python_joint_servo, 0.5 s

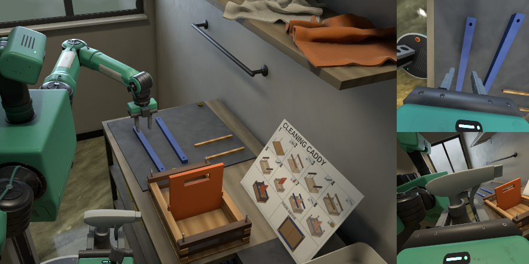R joints 73 106 -78 127 2 76 -87, 310 -320 313, -12 99 -1, 98 12 -17, 51. L joints 78 94 -82 136 -92 86 -26, 351 417 99, 0 -1 -100, 93 37 0, 41. Torso joints 565. Base. Camera 462 -944 1018, 7 82 -57, 100 -7 3
right.servo_j([1.280, 1.852, -1.365, 2.213, 0.038, 1.322, -1.513])
right.gripper.move(0.051)
left.servo_j([1.357, 1.647, -1.424, 2.376, -1.606, 1.505, -0.461])
left.gripper.move(0.041)
torso.move(0.565)
base.move(0.000, 0.000, 0.000)

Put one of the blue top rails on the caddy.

right.servo_j([1.279, 1.853, -1.364, 2.213, 0.039, 1.323, -1.509])
right.gripper.move(0.046)
left.servo_j([1.235, 1.621, -1.516, 2.340, -1.755, 1.351, -0.445])
left.gripper.move(0.037)
